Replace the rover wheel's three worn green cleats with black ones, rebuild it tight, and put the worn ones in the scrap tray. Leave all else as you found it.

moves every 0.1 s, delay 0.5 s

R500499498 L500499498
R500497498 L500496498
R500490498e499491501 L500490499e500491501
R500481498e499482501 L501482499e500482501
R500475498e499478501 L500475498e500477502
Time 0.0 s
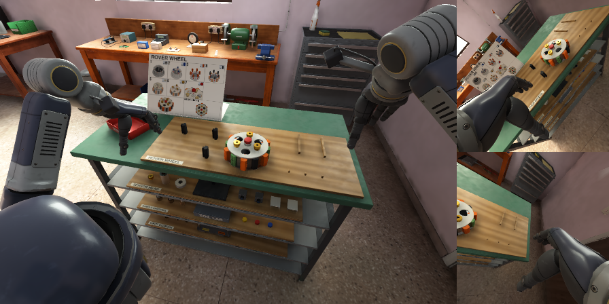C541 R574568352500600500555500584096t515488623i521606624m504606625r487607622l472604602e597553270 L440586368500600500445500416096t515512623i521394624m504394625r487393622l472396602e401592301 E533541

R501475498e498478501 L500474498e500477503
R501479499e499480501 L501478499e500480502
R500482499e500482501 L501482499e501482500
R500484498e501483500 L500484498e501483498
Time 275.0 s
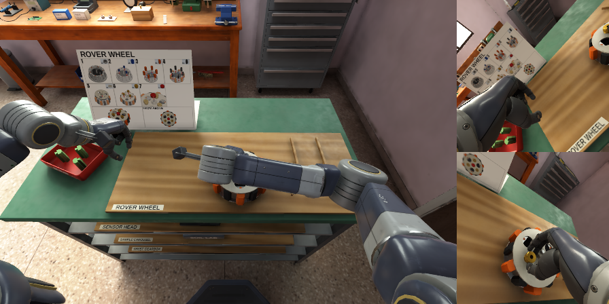C552 R499634338500600500531500595025t510526624i524567625m506567625r490543556l478541551e568598306 L426615344500600500473500404016t515475624i515431626m506457574r490460566l479461559e374567255 E500552

R533489502500471501500r500500502e560489482
R542495502500463500500r500500501l500500502e572490466
R545499501500460500500t501500500e573488454
R543500501500461500500l500500502e564480453
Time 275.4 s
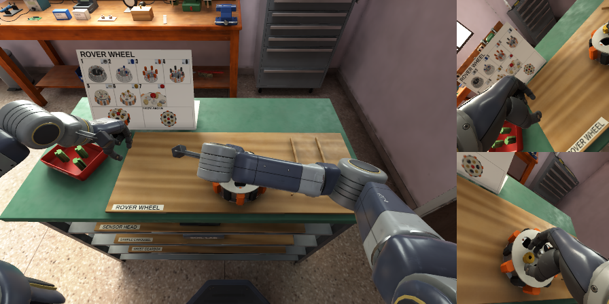C552 R499632338500600500531500595032t514523624i524570625m506570625r490541562l478539555e567597307 L426615344500600500473500404016t515475624i515431626m506457574r490460566l479461559e373567255 E500552

R541500502500463501500e552471457
R538502502499465501500
R536505503500468501500
R533511503500471501500
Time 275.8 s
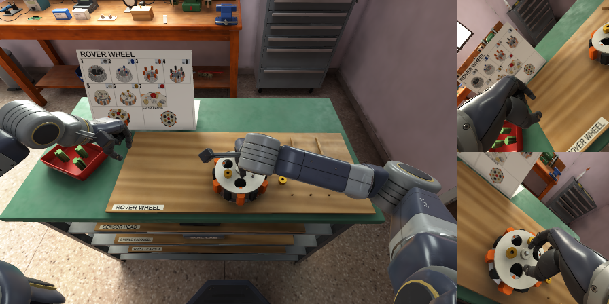C552 R512627339500600500491500600036t514521625i524572625m507572625r490540566l479539558e591593299 L426615344500600500473500404016t515475624i515431626m506457574r490460566l479461559e373567255 E500552

R529524503500474501500
R523531502500479501500
R515526500501486500500
R508515499501492499500
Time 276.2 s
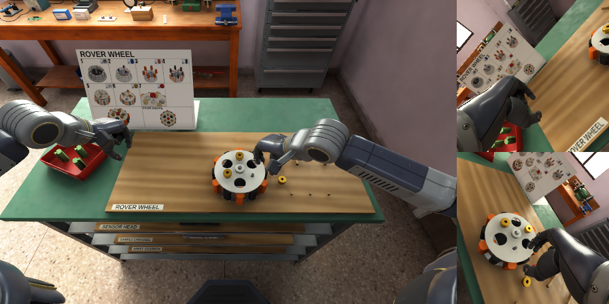C552 R530628340501600499438501579036t515521625i524572625m507572625r490540566l479539559e614582281 L426614344500600500473500404016t515475624i515431626m506457574r490460566l479461559e373567255 E500552

R503507499500496499500
hold
R500500499
hold
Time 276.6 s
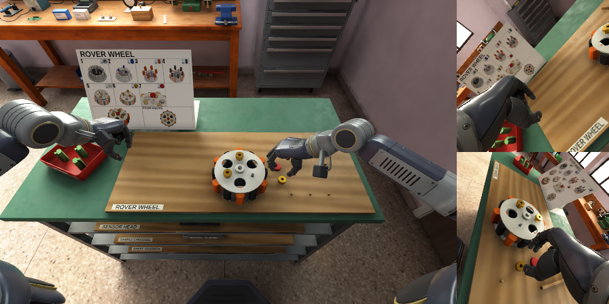C552 R542637342499600499413500550036t515521625i524572625m507572625r490540566l479539559e617584272 L426614344500600500473500404016t515475624i515431626m506457574r490460566l479461559e373567255 E500552

hold
hold
hold
hold
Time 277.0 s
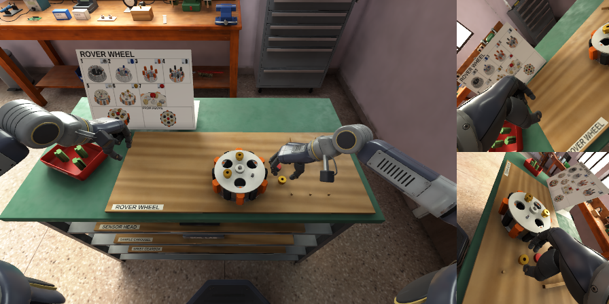C552 R545642342500600500410500543036t515521625i524572625m507572625r490540566l479539559e616586272 L426614344500600500473500404016t515475624i515431626m506457574r490460566l479461559e373567255 E500552

hold
R500504498t500503500m500499500
R500510498t500507499i500498500m499497499r500500499l500500499
R500513498t500501500i500499500m500499500r499500500l501500500e498504499
R501514498r499500500e498504499
R501512499r500500501l500500501
R500508499t500504500i500496500m500496500
R500504499t500505500i500490500m500495500
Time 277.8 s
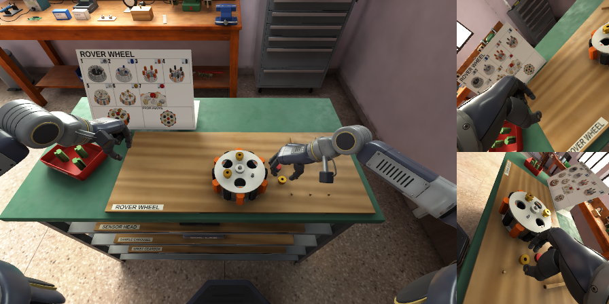C552 R544643341500600500410500543034t515523625i524572625m507572625r490540566l479539559e616586272 L426614344500600500473500404016t515475624i515431626m506457574r490460566l479461559e373567255 E500552

R500502499t500506500i500493500m500495500
Rt500505500i500495500m500495500
Rt500500499i499500500m500495500
Rt500505498i499497499m500498499r500500499
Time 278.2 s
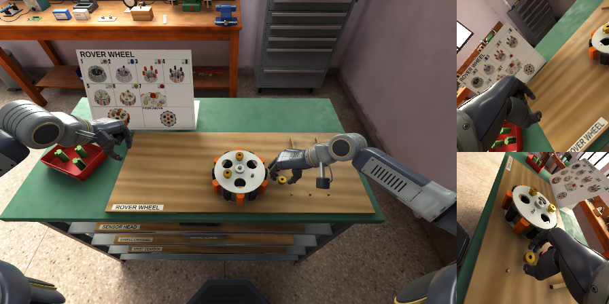C552 R545649341500600500410500543033t515523625i524571625m507571625r490540566l479539560e615589271 L426615344500600500473500404016t515475624i515431626m506457574r490460566l479461559e373567255 E500552

Rt501512496i499494498m499496497r500500497l501500498
Rt501515496i499493498m499496497
Rt501513497r500500497l501500497
Rm500495498r500500497l501500497
Rr500500497
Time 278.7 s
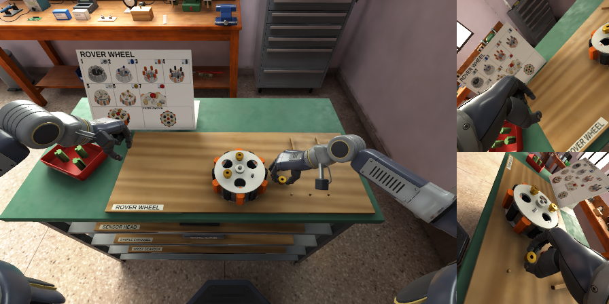C552 R545650341500600500410500543021t515528625i524564626m507565626r490540567l478539560e615590271 L426615344500600500473500404016t515475624i515431626m506457574r490460566l479461559e373567255 E500552

R500498499t501512497i499493498m500494498r500500497l500500498
R500493499r500500497l500500498
R500484499t501513496l500500498
R501471499i499492498r500501497l500501498
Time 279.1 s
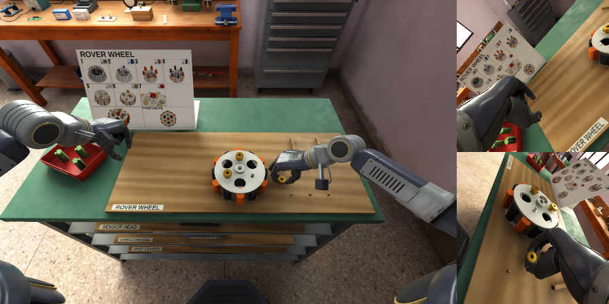C552 R545650341500600500410500543019t515530624i523563625m506565625r490540564l479539558e615590271 L426615344500600500473500404016t515475624i515431626m506457574r490460566l479461559e373567255 E500552

R500460499500499501500t501514496l500501498e507480505
R498459499500495500500
R494464499500489500500m500493498r500501499l500501499
R488476498500477500500t501515495i499491497l500501499
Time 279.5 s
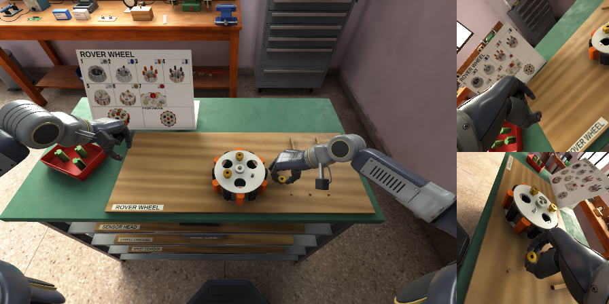C552 R544649341500600500410500543019t515530624i523563625m506564625r490540560l479539555e615589271 L426615344500600500473500404016t515475624i515431626m506457574r490460566l479461559e373567255 E500552

R484488497500466500500t501516495m500492497r499501499
R481496497500459500500i498491497r499501499l500501499e478495539
R479499497499457500500e472493543
R478499496500456500500e466493544
